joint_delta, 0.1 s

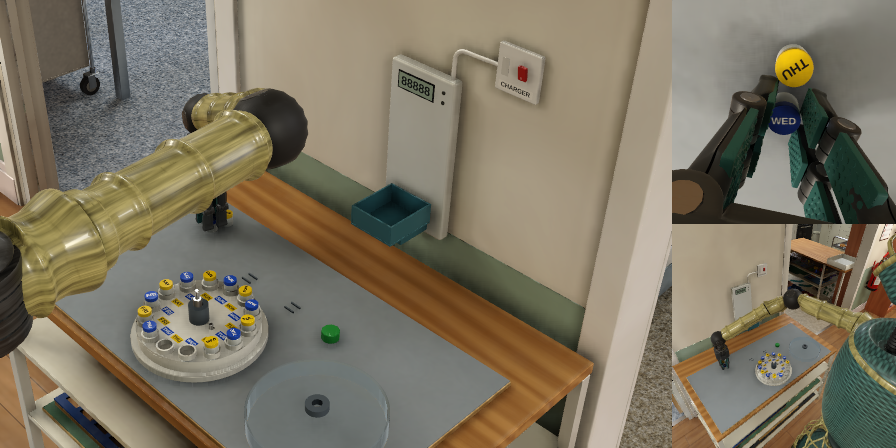R joints 89 4 61 67 -78 -63 -96, 828 138 46, -1 0 -100, -40 -92 1, 21. Torso joints 705. Base. Camera -396 -1066 1243, 66 48 -58, 60 -80 2

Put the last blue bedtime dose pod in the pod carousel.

R510503500510505497503495 B500500500
